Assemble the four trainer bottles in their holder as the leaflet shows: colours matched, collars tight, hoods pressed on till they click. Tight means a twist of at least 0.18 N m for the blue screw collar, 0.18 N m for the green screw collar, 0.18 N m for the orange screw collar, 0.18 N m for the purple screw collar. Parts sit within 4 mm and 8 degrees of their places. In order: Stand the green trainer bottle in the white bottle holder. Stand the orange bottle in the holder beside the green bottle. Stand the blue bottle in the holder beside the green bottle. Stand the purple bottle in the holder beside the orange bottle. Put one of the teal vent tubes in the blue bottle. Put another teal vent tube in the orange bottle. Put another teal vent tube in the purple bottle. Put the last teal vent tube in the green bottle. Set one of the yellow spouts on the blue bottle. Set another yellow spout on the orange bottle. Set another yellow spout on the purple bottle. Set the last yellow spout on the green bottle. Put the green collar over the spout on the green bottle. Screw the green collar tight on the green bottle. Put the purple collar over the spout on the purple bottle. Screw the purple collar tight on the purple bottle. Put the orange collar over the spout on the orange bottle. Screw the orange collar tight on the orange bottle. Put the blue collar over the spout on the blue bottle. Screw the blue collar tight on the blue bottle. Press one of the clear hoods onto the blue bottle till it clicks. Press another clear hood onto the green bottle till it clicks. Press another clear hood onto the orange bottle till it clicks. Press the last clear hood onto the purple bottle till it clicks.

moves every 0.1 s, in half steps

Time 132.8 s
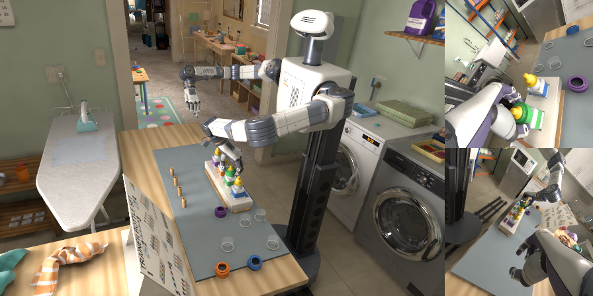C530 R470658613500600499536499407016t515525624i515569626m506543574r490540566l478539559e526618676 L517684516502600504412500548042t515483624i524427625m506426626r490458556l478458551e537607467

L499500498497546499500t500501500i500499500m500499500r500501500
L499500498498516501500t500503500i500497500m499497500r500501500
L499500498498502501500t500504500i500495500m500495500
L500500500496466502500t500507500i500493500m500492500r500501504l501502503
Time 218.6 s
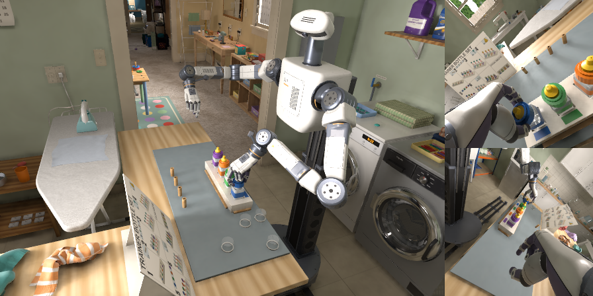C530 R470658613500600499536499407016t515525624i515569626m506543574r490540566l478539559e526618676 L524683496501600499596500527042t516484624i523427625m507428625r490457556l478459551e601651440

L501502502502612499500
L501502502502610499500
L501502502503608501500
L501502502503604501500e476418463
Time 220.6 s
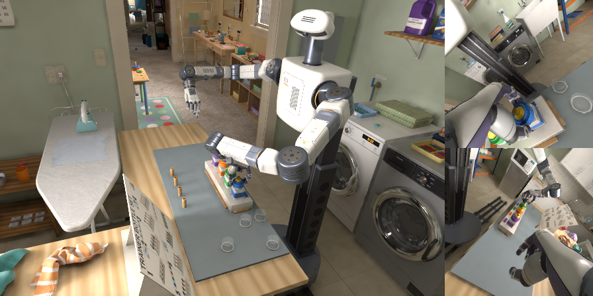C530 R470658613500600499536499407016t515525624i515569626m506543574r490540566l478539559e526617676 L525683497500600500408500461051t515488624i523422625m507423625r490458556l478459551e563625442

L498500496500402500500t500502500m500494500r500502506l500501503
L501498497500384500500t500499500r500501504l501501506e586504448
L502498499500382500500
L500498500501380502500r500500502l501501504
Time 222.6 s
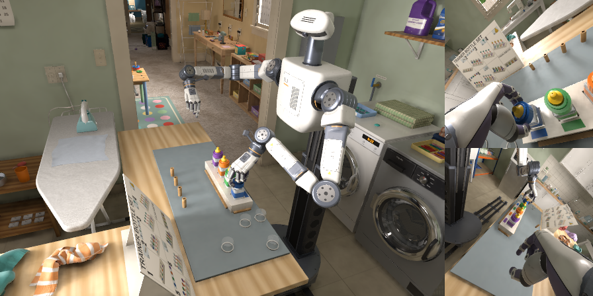C530 R470658613500600499536499407016t515525624i515569626m506543574r490540566l478539559e526618676 L525683496500600500584500554046t515484624i524424625m507423625r490460566l479461559e600661451

Lt501500500i500500501m499500500
Lt501493499i499502500m499502499r500500499l500500499
Lt501486498i499506499m500505498r500500497l500500497
Lt501482497i499509498m500508498l501500497
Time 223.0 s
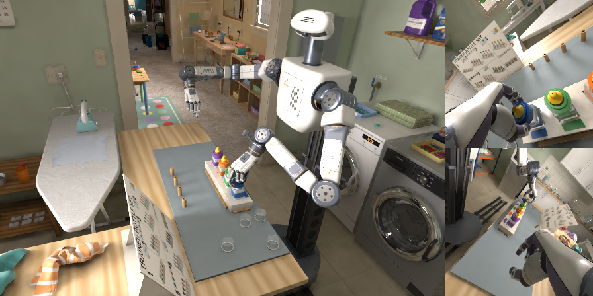C530 R470658613500600499536499407016t515525624i515569626m506543574r490540566l478539559e526618676 L525683496500600500584500554044t515483624i524424626m506424625r490460565l479461558e600661451

Lt500483497r500500497
L500500500500518500500t500483497i499510498m500509498r500500497l501499497
L500502500500560500500
L500502500500598500500t501482497i499509499r500500497e548420410
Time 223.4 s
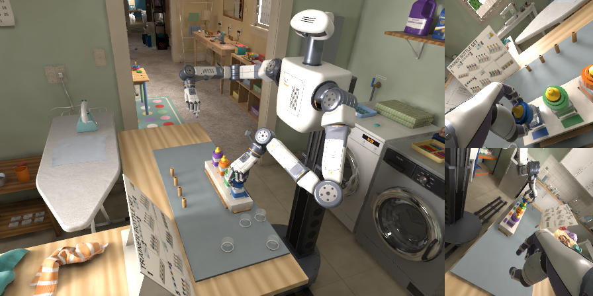C530 R470658613500600499536499407016t515525624i515569626m506543574r490540566l478539559e526618676 L524683496501600499592500539042t515483624i524425625m506426625r490460561l479460555e602658447

L502502499500616500500r500499497l500500498
L500502500503616501500
L500502500504614500500
L501502502504610500500r500499498l500499498e488414450
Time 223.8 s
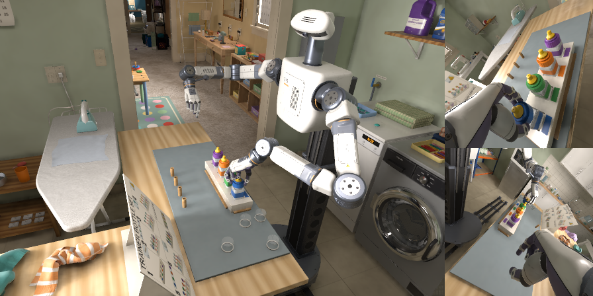C530 R470658612500600499536499407016t515525624i515569626m506543574r490540566l478539559e526618676 L525683496500600499592499461042t515482624i524425625m506425625r490459558l479460553e608640431

L501502502503604501500e464420462
L500502500502600499500e451438476
L499502498502598499500m500507498r499499499l500499499
L500502500502604499500
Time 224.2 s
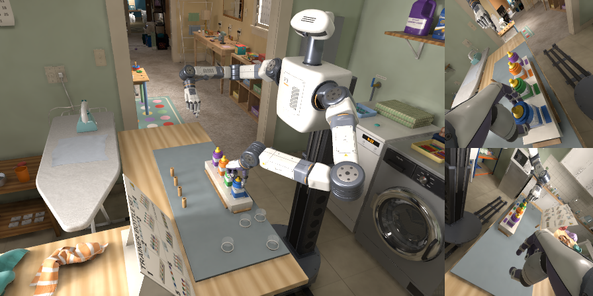C530 R470658613500600499536499407016t515525624i515569626m506543574r490540566l478539559e526617676 L525683496500600499546499411042t515482624i524425625m506425625r490458557l478459551e599628426

L500502500502610499500
L501502502500616500500
L500502500500616500500
L500502500499620498500
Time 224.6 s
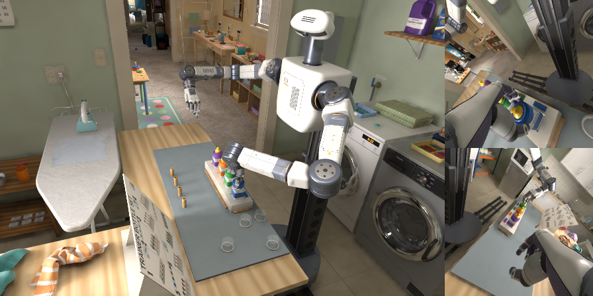C530 R470658613500600499536499407016t515525624i515569626m506543574r490540566l478539559e526617676 L525683496499600500470500405042t515482624i524425626m506425625r490457556l478458551e583630432

L500504500499620498500e401492547
L500504500499620498500
L500502500497600499500t500490498i500505499m500504499
L502502499497560499500t500499500i500501500m500501500e457488525
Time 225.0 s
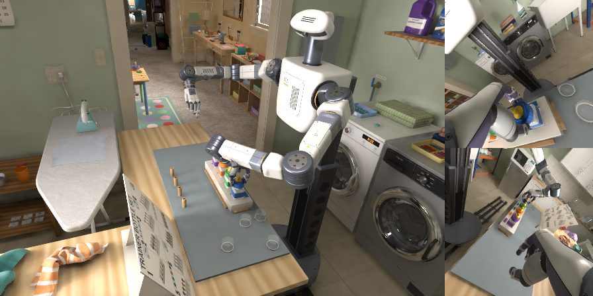C530 R470658613500600499536499407016t515525624i515569626m506543574r490540566l478539559e526617676 L525683496500600501411500454043t515483624i524425626m506425625r490457556l478458551e565628441

L502502499498526501500t500502500i500498500m500498500
Lt500503500i500496500m500496500
L500502500500480500500t500506500i500492500m500492500r500501502l500501501e506490490
L500500500500436500500i500494500m500494500l500501503
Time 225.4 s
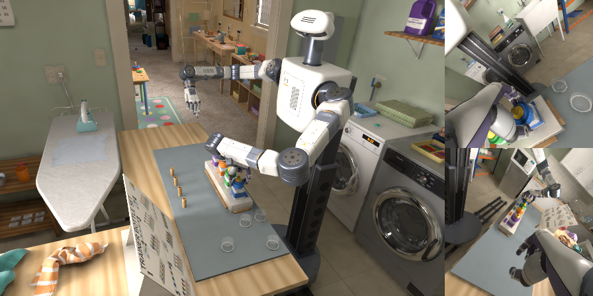C530 R470658613500600499536499407016t515525624i515569626m506543574r490540566l478539559e526618676 L525683496500600501408500461051t515487624i524420626m506421625r490458556l478459551e563626442

L499498498500400500500t500503500r500502506l501502506
L502500499500384500500r500501504
L502500499500382500500l500500502
L500500500500380500500r500500502l500500502
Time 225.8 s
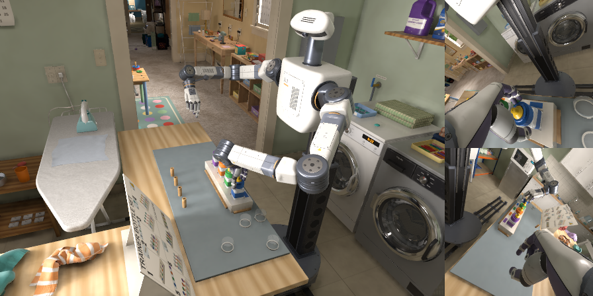C530 R470658612500600499536499407016t515525624i515569626m506543574r490540566l478539559e526618676 L525683496500600499458499409058t515490624i524417626m506417625r490459562l478460556e579627433

L499500498500382500500
L500498500501386502500r500500502
L500498500501390502500r500500502l501500502
L501498502501394502500r500500502e574510491
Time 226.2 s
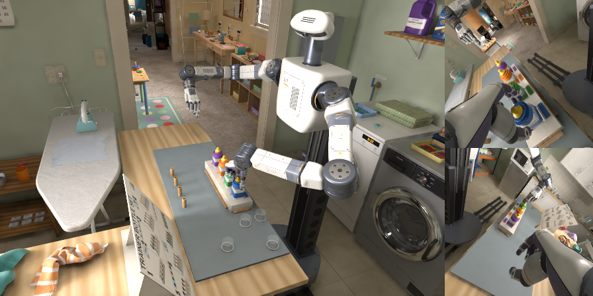C530 R470658613500600499536499407016t515525624i515569626m506543574r490540566l478539559e526618676 L525683496501600499536499407058t515490624i524417626m506417625r490459564l478461558e596626426

L499500503501396502500r500500502e569548511
L499500503501394502500t500499500e566586536
L498500501499388503500e553604554
L499498498499384503500
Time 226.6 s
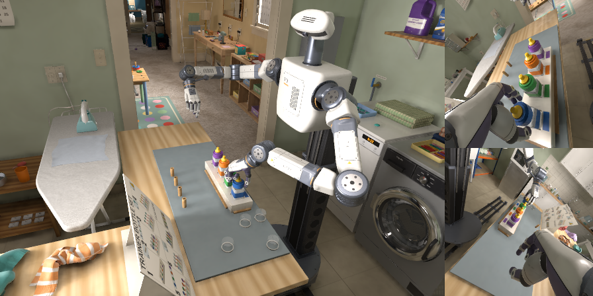C530 R470658612500600499536499407016t515525624i515569626m506543574r490540566l478539559e526617676 L525684496501600500589499454057t515489624i524417626m506417625r490459566l479461559e608640431

L496498497499380503500
L496498497498380501500
L497498499498382501500t500496500i500503500m500503500
L500498500496412502500t500495500i500505500m500505500
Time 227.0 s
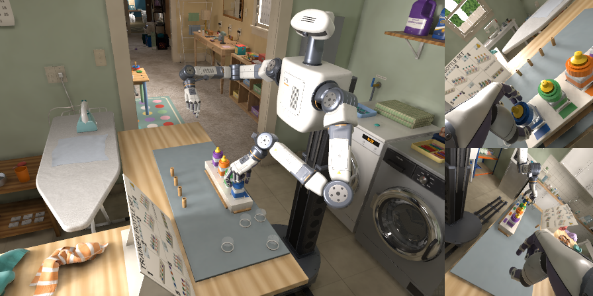C530 R470658613500600499536499407016t515525624i515569626m506543574r490540566l478539559e526617676 L524683496500600501594499533056t515488624i524418626m506418625r490459566l479461559e605658448

L501498502496450500500t500495500
L502500499497480499500t500496500i500505500m500505500
Lt500496500i500505500m500505500
Lt500496500i500505500
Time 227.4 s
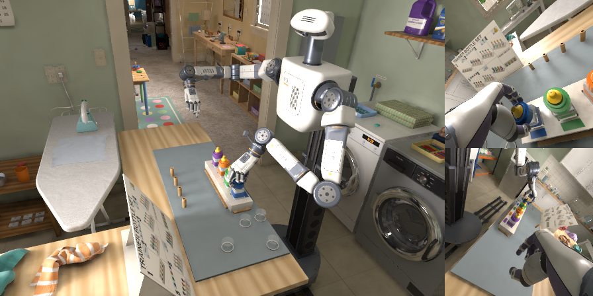C530 R470658613500600499536499407016t515525624i515569626m506543574r490540566l478539559e526617676 L525683496500600500584500553045t515484624i524424626m506424625r490459566l479461559e602663454

Lt500501500i500501500m500500501
Lt500494499i499503499m500502499r500500499
L500500500500516500500t500487498i499506499m500505498r500500497l500500497
L500500500500560500500t501481497i499508499m500508498
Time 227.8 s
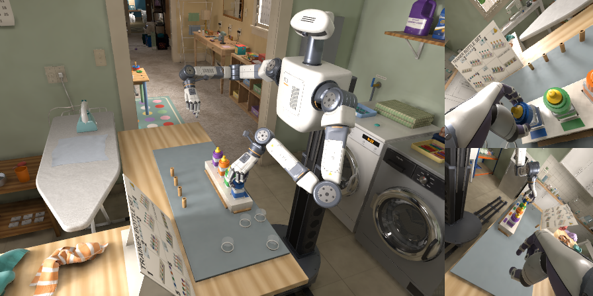C530 R470658613500600499536499407016t515525624i515569626m506543574r490540566l478539559e526617676 L525683496500600500586500550043t515483624i523425625m506424625r490459565l479461559e603663454

L499500498500598500500t501483497r500500497
L501500497500616500500t501482497i499509498m500509498r500500497l501499498
L502502499503618501500l501499498
L500502500503618501500t500483497r500500497l501499498e504404426
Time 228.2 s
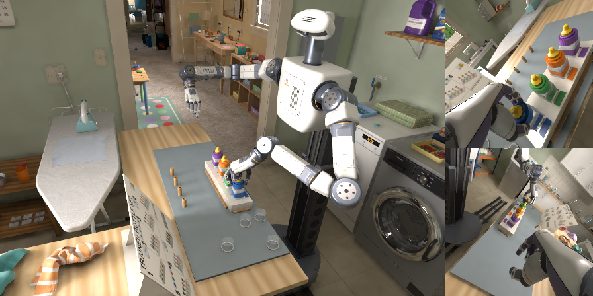C530 R470658612500600499536499407016t515525624i515569626m506543574r490540566l478539559e526617676 L525684496501600499598499479042t516482624i523426625m506425625r490459561l479460555e609647437

L498500501503612501500l500500498e475398434
L500500500503608501500r500499497l500500498e452398446
L499500498502602499500e443424469
L499502498502602499500r500499498l500499498
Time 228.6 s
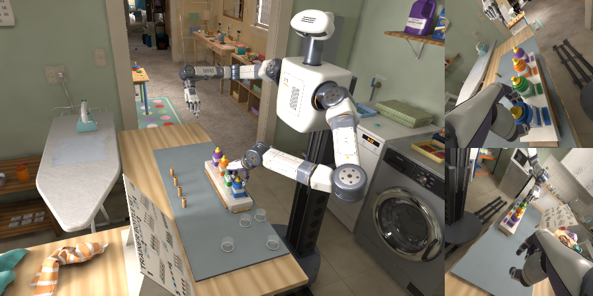C530 R470658612500600499536499407016t515525624i515569626m506543574r490540566l478539559e526618676 L525684496500600499558499418042t516482624i523426625m506425625r490459558l479460553e601629426

L500502500502606499500
L500502500502610499500
L500502500502616499500r500499499
L500502500502620499500
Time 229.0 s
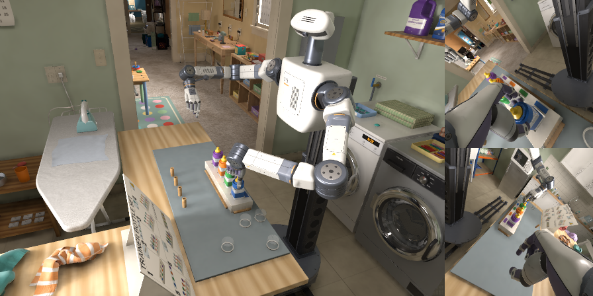C530 R470658613500600499536499407016t515525624i515569626m506543574r490540566l478539559e526617676 L525684496499600500487499401042t516482624i523426625m506425625r490458557l478459551e587629430

L500502500501622497500
L500502500499620498500e400492550
L500502500499620498500t499483497i500508499m500508498r500499499
L500500500499594498500t500492499i500504500m500504499
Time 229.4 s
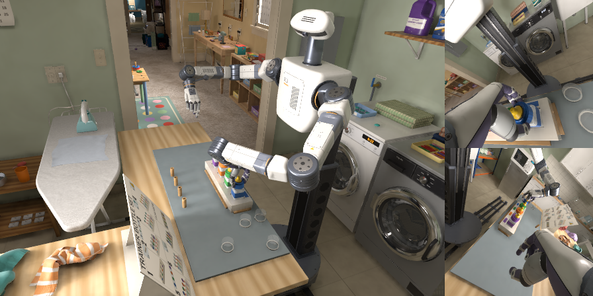C530 R470658613500600499536499407016t515525624i515569626m506543574r490540566l478539559e526617676 L525684496499600501418500442042t516482624i524426625m506425625r490458556l478459551e568629440

L501500502499554498500t500501500i499500500m500499500r500501500e457484522
L500502500499522498500t500502500i499498500m500498500r500501500
Lt500504500i500496500m500496500
L500500500500474500500t499506500i500493500m500493500r500501502l500501501e511492487
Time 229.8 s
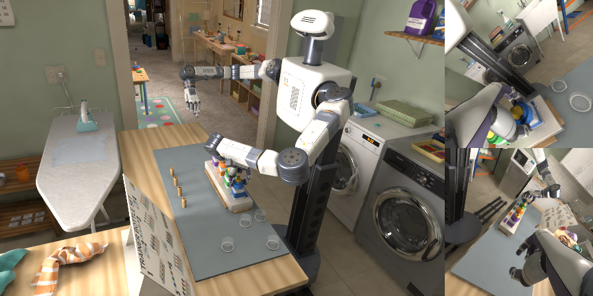C530 R470658613500600499536499407016t515525624i515569626m506543574r490540566l478539559e526618676 L525684496500600500407500465047t516485624i523423625m506423625r490458556l478459551e563627442

L501498502498426501500r500501506l500501503
L500498500500392500500t499503500i500496500m500497500l501503504
L502500499500382500500l501501505
L501500497500382500500r500500502
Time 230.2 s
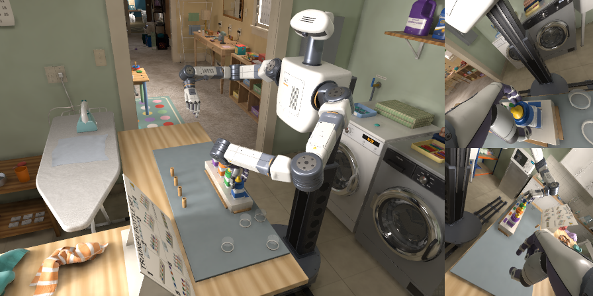C530 R470658613500600499536499407016t515525624i515569626m506543574r490540566l478539559e526617676 L525684496500600499444500417058t515490624i523417625m506417625r490459562l479461556e575627435

L500500500501380502500t500499500r500500502l500500503
L500500500501382502500
L500498500501388502500r500500502l500500502
L500498500503392501500r500500502
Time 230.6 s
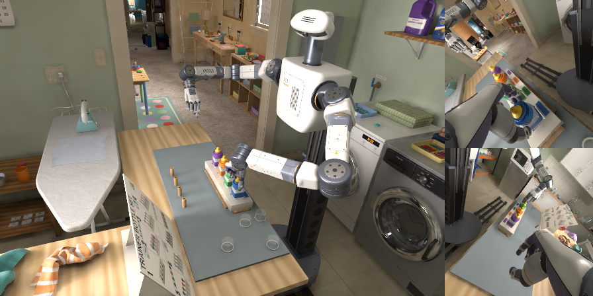C530 R470658613500600499536499407016t515525624i515569626m506543574r490540566l478539559e526617676 L525684496500600499521499402057t515489624i523417625m506417625r490459564l479461559e593627427

L501500502503394501500e573516493
L501500502501396502500e571556515
L499498503499394503500e564594541
L500498500499388503500e547604556
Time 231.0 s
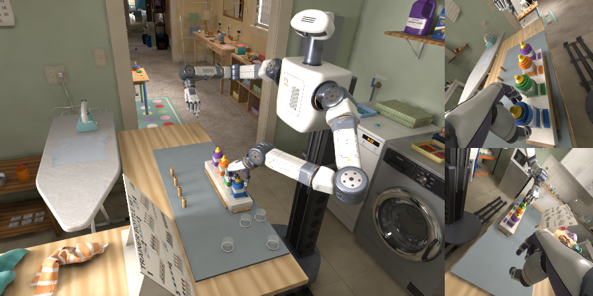C530 R470658612500600499536499407016t515525624i515569626m506543574r490540566l478539559e526617676 L525684496501600500581499441057t515489624i523417625m506417625r490459565l479461560e607636429

L499500498499382503500r500501501
L498500496498380501500
L496498497498380501500
L497498499498384501500t500495500i500505500m500505500
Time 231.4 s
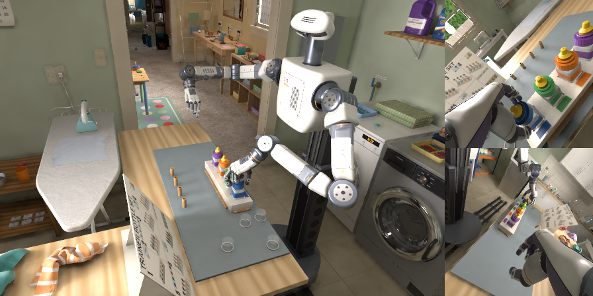C530 R470658613500600499536499407016t515525624i515569626m506543574r490540566l478539559e526618676 L525684496501600500598499517057t515489624i523417625m506417625r490460566l479461560e607655444

L500498500498418501500
L501500502498458501500t500495500i500505500m500505500
L502500499497484499500t500496500i500505500m500505500
Lt500496500i500505500m500505500
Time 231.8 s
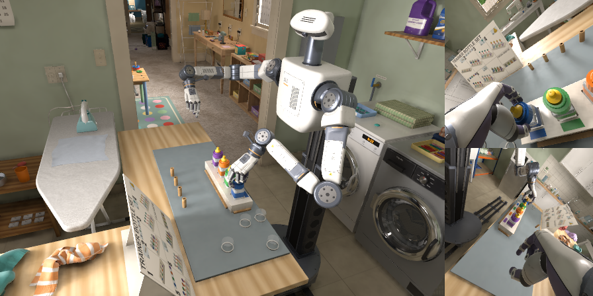C530 R470658613500600499536499407016t515525624i515569626m506543574r490540566l478539559e526618676 L525684496500600500585500553046t515484625i523423625m506423625r490460566l479461560e603664455

Lt500501500i500505500m499500500
Lt500494499i500502499m500502499r500500499
Lt501487498i500504499m500505499r500500497l500500498
Lt501481497i499506499m500508498l501500497
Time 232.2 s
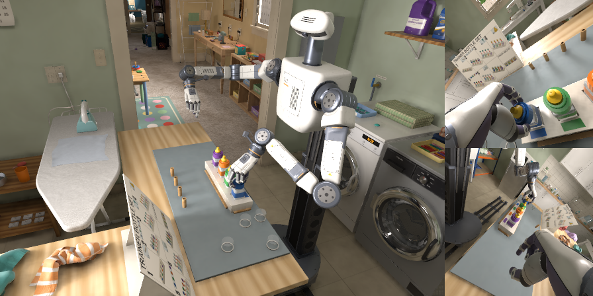C530 R470658613500600499536499407016t515525624i515569626m506543574r490540566l478539559e526618676 L525684496500600500584500554044t515483624i524425625m506424625r491460565l479461559e602664455

L499500498500508500500i499508499r500500497
L499500498500542500500t501483497i499510499m500510498r500500497l501499497
L500500500500580500500
L500500500500602500500r500500497l500500498e543416405
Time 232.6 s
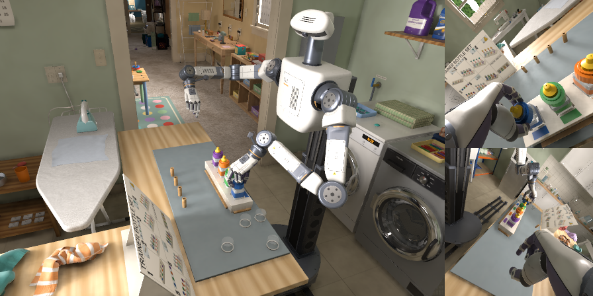C530 R470658613500600499536499407016t515525624i515569626m506543574r490540566l478539559e526618676 L524684496501600499596500529042t516482624i524426626m506425625r491460561l479460555e606659448

L502502499503606501500r500500497l500500498
L502502499503606501500
L500502500502606499500t500482496r499499498l500499498
L500502500502606499500
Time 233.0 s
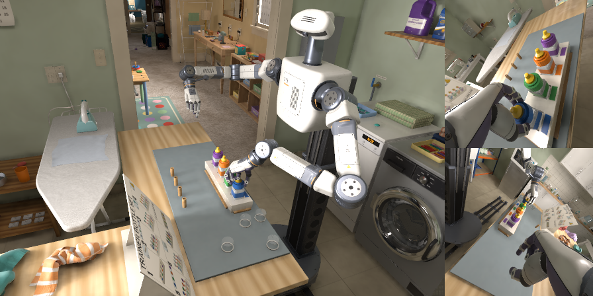C530 R470658613500600499536499407016t515525624i515569626m506543574r490540566l478539559e526617676 L525684496500600499591499458042t516482624i524426626m506425625r491460559l479460553e609642433

L500502500502604499500
L501502497503604501500r500499498l500499499
L502502499502606499500
L500502500502606499500
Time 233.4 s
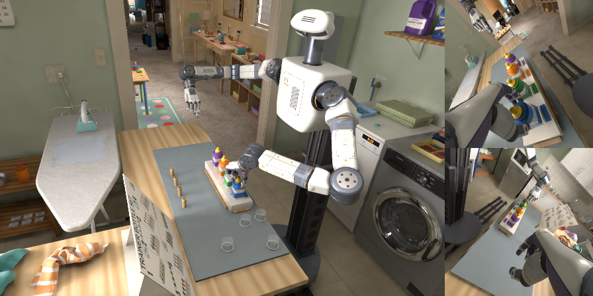C530 R470658613500600499536499407016t515525624i515569626m506543574r490540566l478539559e526617676 L525684496499600499540499408042t516482624i524425626m506425625r490459557l478458552e601635429

L500502500501608497500t500483497r500498499l500500499
L500502500501608497500
L500502500499608498500
L500502500500608500500
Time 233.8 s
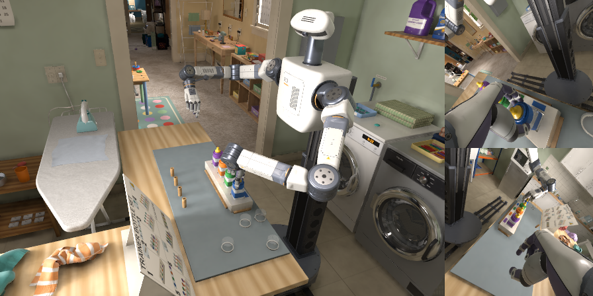C530 R470658613500600499536499407016t515525624i515569626m506543574r490540566l478539559e526617676 L525684496499600500467500405042t516482624i524426626m506425625r490457556l478458551e584636435

L500502500500608500500
L500502500499610498500e412480539
L500502500497604499500e414452529
L500500500499570498500t494483496i499508498e439452516
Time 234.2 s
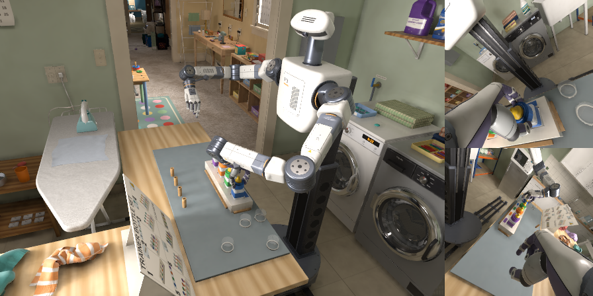C530 R470658612500600499536500407016t515525624i515569626m506543574r490540566l478539559e526617676 L525684496499600501413500451040t522482624i524426626m506426625r490457556l478458551e567632442

L500500500499532498500t490483496
Lt487484496
L498500501500504500500
Lt486484497
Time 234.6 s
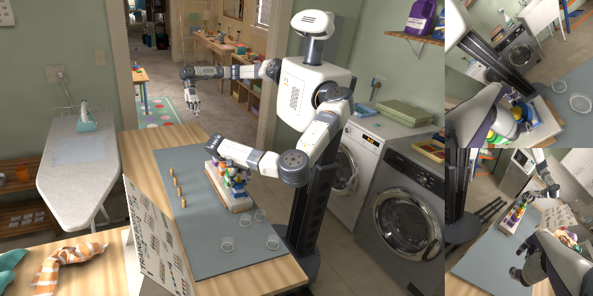C530 R470658612500600499536499407016t515525624i515569626m506543574r490540566l478539559e526617676 L525684496500600500407500463040t523481624i524426625m505426625r490457556l478458551e564628443

hold
Lt493491499i500504500m501505499
L499500503t500499500i500501500m500501500e493490499
L499498503t500502500i500498500m500498500e492484497
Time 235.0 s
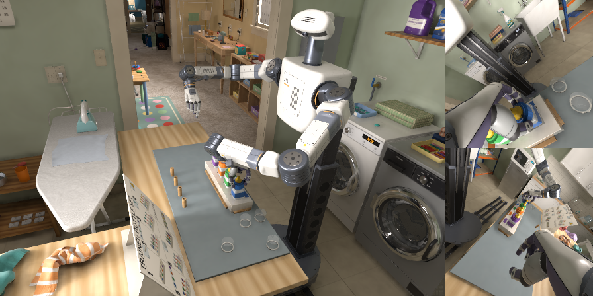C530 R470658613500600499536499407016t515525624i515569626m506543574r490540566l478539559e526617676 L525684496500600500407500463042t524482624i524425626m505425626r490457556l478458551e564628442

Lt500504500i499496500m500496500e492482497
L500486500500500500500t497509500i499490500m500490500r500501502l500501501
L506462495500496500500t494510500i500490500m501490500r500502504l500501503
L519452481500486500500t494505500i500495500m501495500r500501503
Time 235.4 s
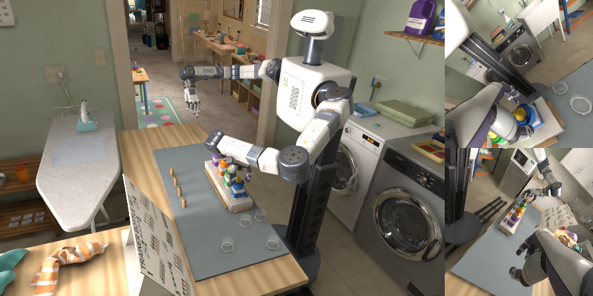C530 R470658613500600499536499407016t515525624i515569626m506543574r490540566l478539559e526617676 L525679495500600500407500462061t520491625i523415626m505415626r490459558l478460553e563624441

L539466462500468500500t495501500m501500500r500501506l501501505
L554490444500452500500i500501500e589484438
L564508437500446500500t498499500r500500504l500500503
L563520435500446500500r500500502l500500502
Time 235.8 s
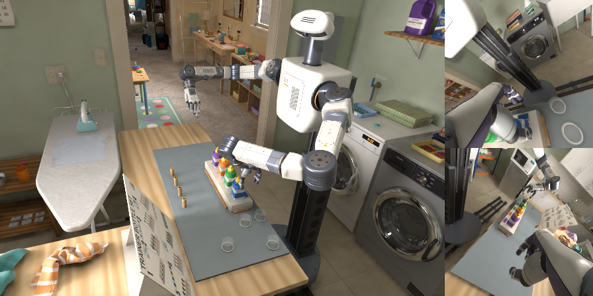C530 R470658612500600499536499407016t515525624i515569626m506543574r490540566l478539559e526618676 L536678484499600500424499435060t516491624i523416626m506416626r490459564l478460557e579621430

L563530440502448499500r500500502l500500502
L554542444502450499500
L547562455500460500500r500501501
L533574467500472500500
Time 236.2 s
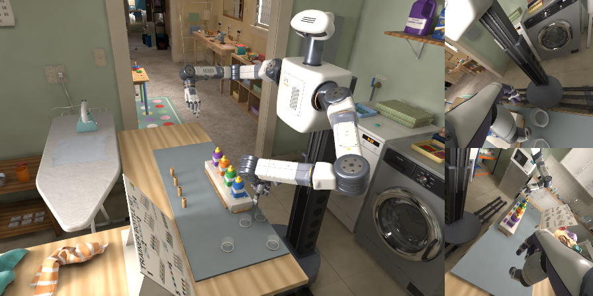C530 R470658613500600499536499407016t515525624i515569626m506543574r490540566l478539559e526618676 L547688474500600500448500414060t515490624i524416626m506416626r490460566l478460559e600620423

L516576483500486500500r500500501l501501501
L505558493
L500530500
L500508500
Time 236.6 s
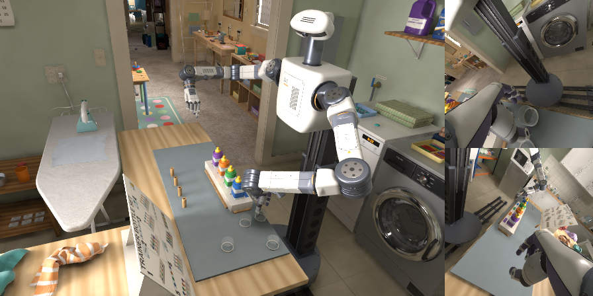C530 R470658613500600499536499407016t515525624i515569626m506543574r490540566l478539559e526618676 L548697473500600500452500412060t515490624i524416626m506416626r490460566l479461560e603623424

L501500502500500500500
hold
L500500500
hold
hold
